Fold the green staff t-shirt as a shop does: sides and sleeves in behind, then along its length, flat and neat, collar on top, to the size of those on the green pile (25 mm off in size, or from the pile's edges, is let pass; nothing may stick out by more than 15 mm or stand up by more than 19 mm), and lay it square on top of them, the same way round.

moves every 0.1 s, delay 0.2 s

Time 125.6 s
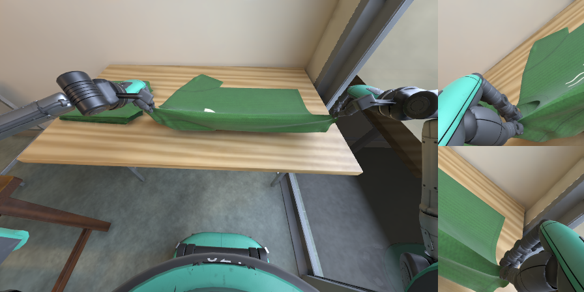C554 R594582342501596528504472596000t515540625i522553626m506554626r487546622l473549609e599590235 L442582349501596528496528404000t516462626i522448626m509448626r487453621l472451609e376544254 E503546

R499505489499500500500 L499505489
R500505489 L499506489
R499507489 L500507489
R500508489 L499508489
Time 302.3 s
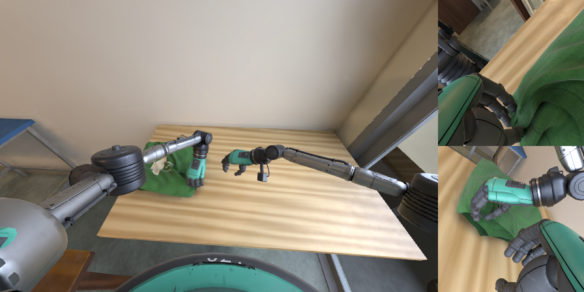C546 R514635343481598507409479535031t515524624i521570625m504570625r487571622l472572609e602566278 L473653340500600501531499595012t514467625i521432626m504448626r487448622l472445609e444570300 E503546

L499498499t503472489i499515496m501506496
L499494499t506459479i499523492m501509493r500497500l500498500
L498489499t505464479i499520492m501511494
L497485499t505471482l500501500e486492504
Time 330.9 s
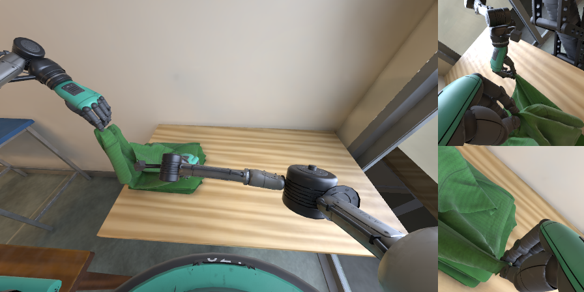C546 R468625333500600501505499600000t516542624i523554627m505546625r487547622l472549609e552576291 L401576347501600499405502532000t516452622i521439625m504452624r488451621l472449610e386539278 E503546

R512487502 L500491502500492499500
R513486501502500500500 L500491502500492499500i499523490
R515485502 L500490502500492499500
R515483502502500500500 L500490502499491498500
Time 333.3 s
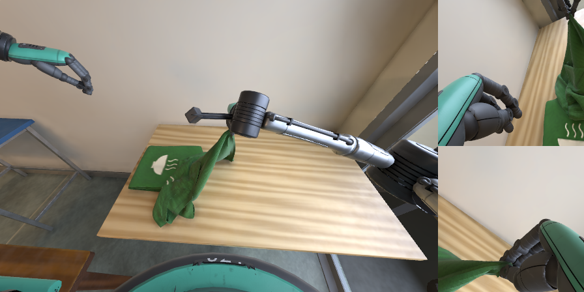C546 R514572341502596528505472596000t516542624i523554627m505546624r487547622l472549609e595555289 L403549355520597512418524449000t514438619i525445622m504455622r488450621l473448610e376534260 E503546

hold
Lt496513504m499495502
Lt496512504i501498501
R500499500 Li501498501
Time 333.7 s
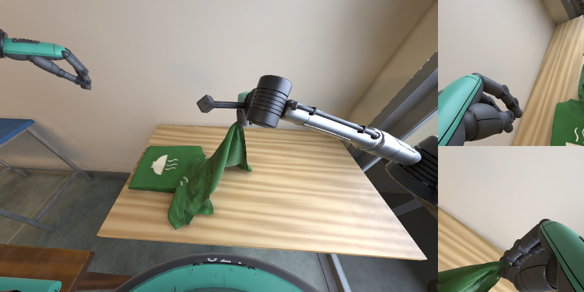C546 R518568342502595530505470595000t516542624i523554627m505546624r487547622l472549609e596554288 L404547355521596516422526443000t514442621i525444623m503455622r488450621l473448610e375534258 E503546

hold
hold
hold
hold
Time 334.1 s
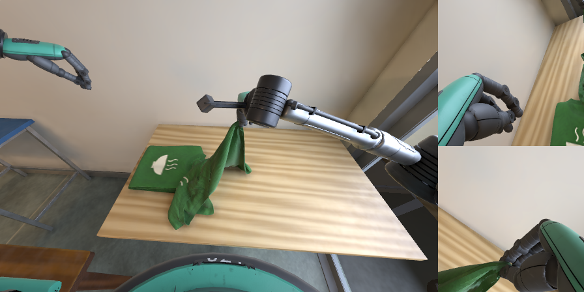C546 R518568342502595530505470595000t516542624i523554627m505546624r487547622l472549609e597554288 L404547355521596516422527444000t514442621i526444623m503455622r488449621l473448610e375534258 E503546

Li501498501
hold
Lt495512503m500495502
hold
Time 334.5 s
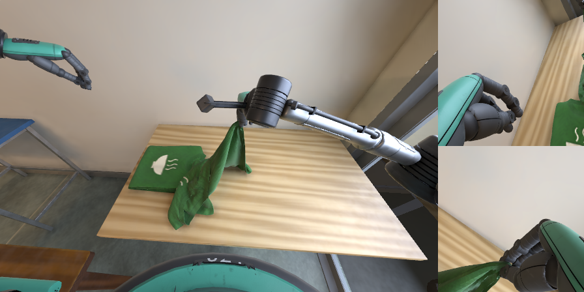C546 R518568342502595530505470595000t516542624i523554627m505546624r487547622l472549609e597554288 L404547355521596516422526444000t514443621i526443623m503455622r488449621l473448610e375534258 E503546

hold
hold
hold
hold
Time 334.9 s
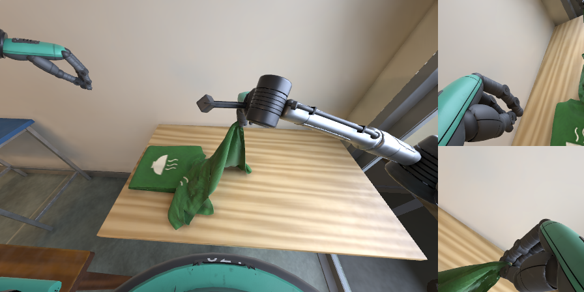C546 R518568342502595530505470595000t516542624i523554627m505546624r487547622l472549609e597554288 L404547355521596516422526444000t515444621i527443624m504455621r488449621l473448610e375534258 E503546

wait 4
R505501499 L506502501t494511503i502498500m499495502r500499500l499499500
R510503499499501500500 L511504502t494520505i501493501m498487504r499492501l499493501
R514504499498502500500 L516506503499501501500t494529505i501485502m498476504r499482501l498484501
R515505499498502501500 L518507504t494538504i501481501m499469504r500480501l499480500
R516506499498502501500 L520509505499501501500t497528501i499485500m501483500r501486499l501481499
R517506499498502500500 L521510505499501501500t501515499m501489499r501490499l501488499
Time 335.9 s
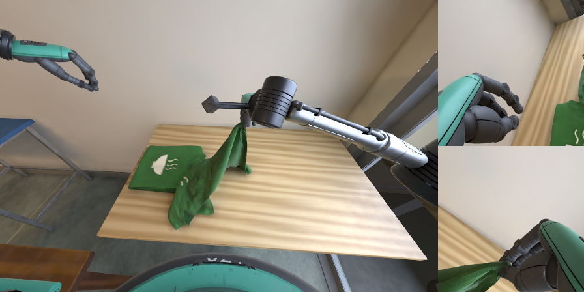C546 R522569342502596528507471596000t516542624i523554627m505546624r487547622l472549609e600554285 L408549356521597515421526444013t511464625i528433625m502439625r487438622l471437611e376534259 E503546

R519506498498502500500 L523511505499501501500t502505499i497498500r500493499l501493499
R521507498498502500500 L524512505500501501500t503501499
R522508498497502500500 L527513505499502502500i497501501m501499501
R523508498497503500500 L529514505t502500500i497501500
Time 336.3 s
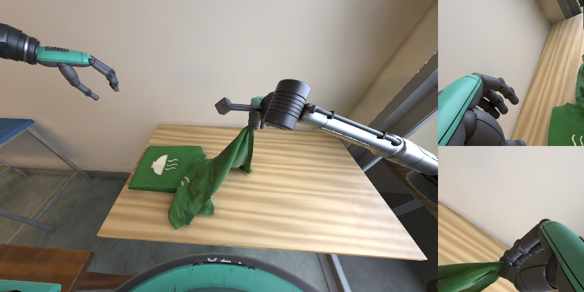C546 R529572341502597526509474596000t516542624i523554627m505546624r487547622l472549609e606555280 L417553358520597513420524445047t511484625i526421625m503423624r488424621l472421609e377536262 E503546

R524509498498503500500 L530515505499501502500
R525510498498503500500e519495480 L531516505499501502500t501500500i498500500
R526510497498502501500 L532517504499502502500t501500500i499500500
R527510497497503501500 L534519504
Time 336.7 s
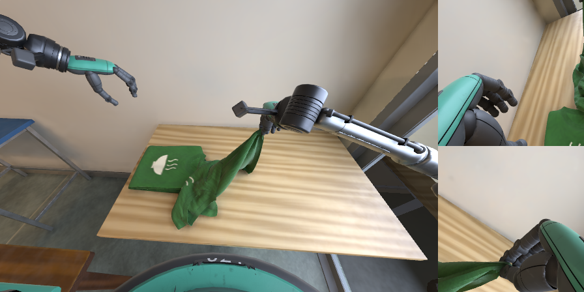C546 R538576341503597522513477597000t516542624i523554627m505546624r487547622l472549609e612554273 L428559360517598511418521446046t513484625i523423625m504423625r488423621l472420609e379538266 E503546

R527511496497503500500 L535520504499501501500
R528512497498503500500 L535521503499501502500t501500500i499500500e508504514
R528512497498502500500 L536522503499502502500e509503515
R529512496498503501500 L537522503499502502500
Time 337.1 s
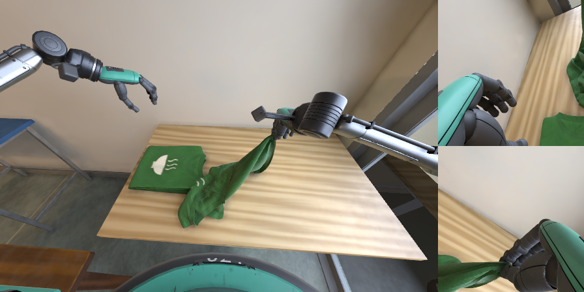C546 R549580339503598519517481597000t516542624i523554627m505546624r487547622l472549609e619552264 L442567362515598509417518447046t514484625i522423625m504423625r488423621l472420609e382540272 E503546

R529512495498503501500 L538524502499502502500
R529513495 L538525502499501502500
R528513495499502500500 L539525502499501502500
R528513494498503500500 L539525502499502503500
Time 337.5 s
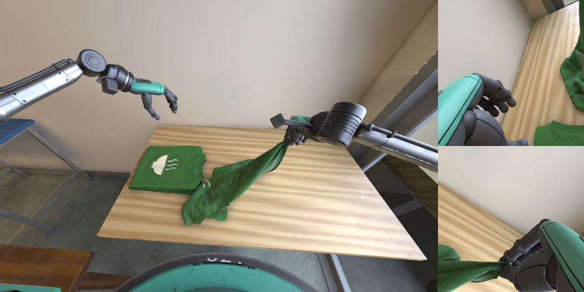C546 R561586338503599516521484597000t516542624i523554627m505546624r487547622l472549609e624548253 L457577363512599507415514449046t515484625i521422625m504423625r488423621l472420609e387543279 E503546

R529513493498503500500 L538527502499502503500
R529513493499503500500 L538527502499501502500
R528513492499502500500 L537528501499501502500e521507519
R526512492499502501500 L537527500499501502500
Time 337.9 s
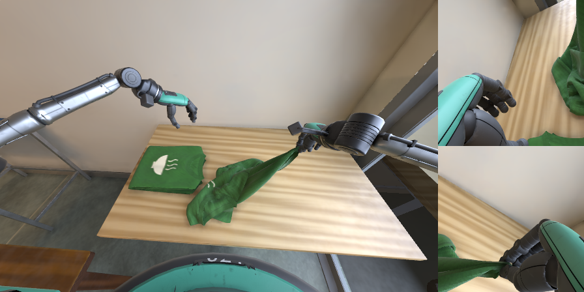C546 R573592335504599514524486596000t516542624i523554627m505545624r487547622l472549609e627543244 L473588363509599505413510451046t515484625i521422625m504423625r488423621l472420609e395548287 E503546

R526512492499502501500 L536526500499501502500
R525512492499502500500 L535526500499501502500
R524513492499502500500 L534526501499501502500
R523512492499502500500 L533526500499501502500
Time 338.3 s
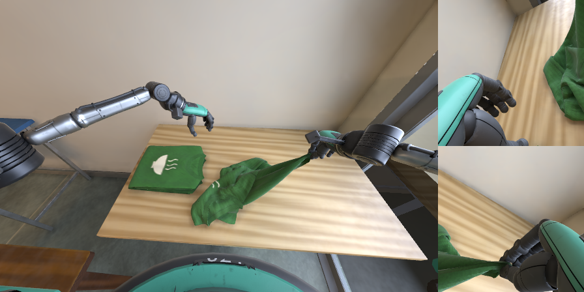C546 R583597332503599512527487596000t516542624i523554627m505545624r487547622l472549609e629537236 L488599364506600503412507452046t515484625i521422625m504423625r488423621l472420609e404551294 E503546

R522511492499502500500 L531524500500501502500
R520510492 L529522499500501502500
R518509493499501500500 L526521499500501502500
R517508494 L524519499499501502500
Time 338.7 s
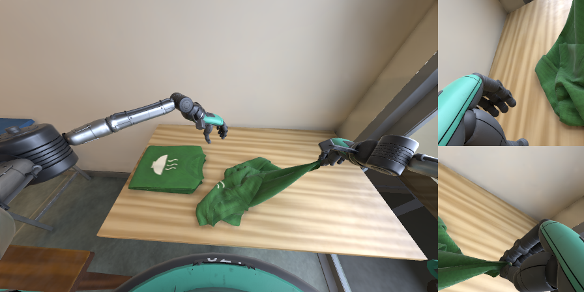C546 R593602329503599511529489595000t516542624i523554627m505545624r487547622l472549609e629532230 L501609364503600501412503454046t515484625i521422625m504423625r488423621l472420609e415555299 E503546

R515508495500501500500 L522517500
R513507495500501500500 L519515499500501501500e518503505
R507504497 L511509499
hold
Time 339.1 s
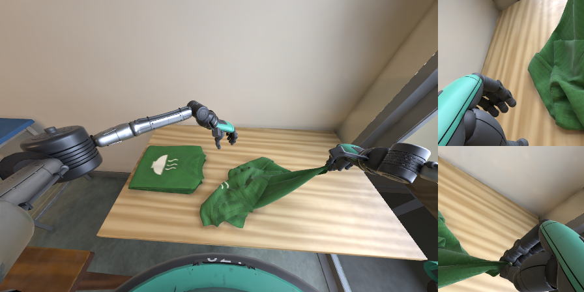C546 R599605326504599510530489595000t516542624i523554627m505545624r487547622l472549609e629530227 L511617363501600500411500455046t515484625i521422625m504423625r488423621l472420609e424558302 E503546

L500500500
R500499499 L499500500
hold
hold
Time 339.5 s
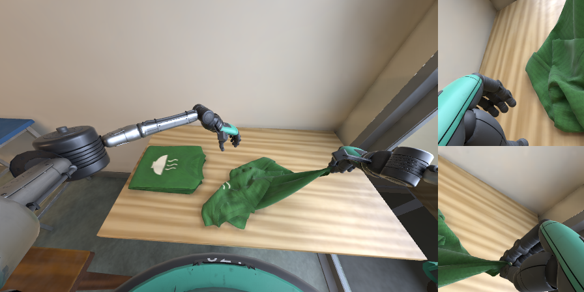C546 R601606326504599510530490595000t516542624i523554627m505545624r487547622l472549609e629530227 L513619363500600500411500455046t515484625i521422625m504423625r488423621l472420609e425558302 E503546

hold
hold
L499499500
hold
hold
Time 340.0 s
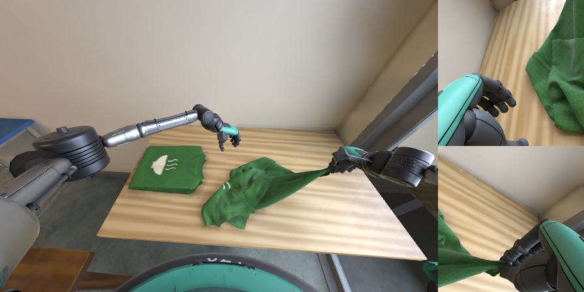C546 R601606326503599510530490595000t516542624i523554627m505545624r487547622l472549609e629529227 L513619363500600500411500455046t515484625i521422625m504423625r488423621l472420609e425558302 E503546

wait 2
R499494503501500500500
R498488506502500500500
R497484508504500499500
R496483508504500499500
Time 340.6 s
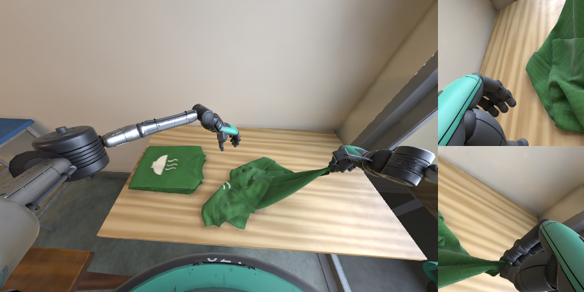C546 R600604327503599511531488595000t516542624i523554627m505545624r487547622l472549609e629529227 L512619363500600500411500455046t515484625i521422625m504423625r488423621l472420609e425558302 E503546

R496480509504499499500
R496478510505499499500
R496477511505499498500
R495476512505500498500
